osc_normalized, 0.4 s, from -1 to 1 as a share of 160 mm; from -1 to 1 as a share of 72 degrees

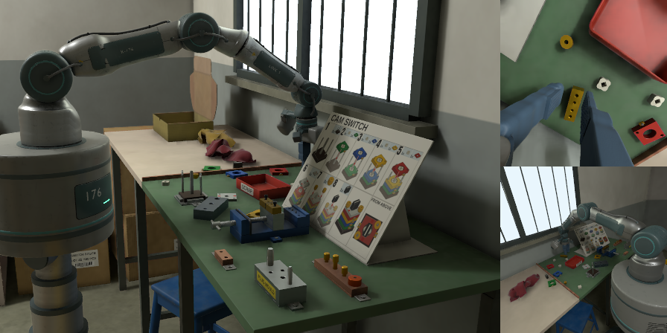R 585 503 56, 3 7 -100, -91 41 0, 34. Base. Camera 1056 -1119 509, -37 90 -25, 92 38 1

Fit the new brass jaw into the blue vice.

[0.047, 0.128, -0.215, 0.001, -0.005, 0.000, 0.25, 0.000, 0.000, 0.000]
